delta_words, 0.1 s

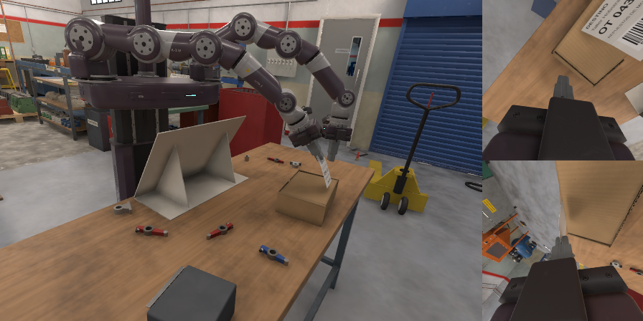R 283 273 802, 63 77 5, -72 56 40, 0. L 369 316 912, -4 99 -9, -100 -5 -1, 0. Base. Camera 463, 3 36 93, 100 -7 0

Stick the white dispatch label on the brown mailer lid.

R down 1 near 1 tipaway 0 close 1 L right 0 B500500500
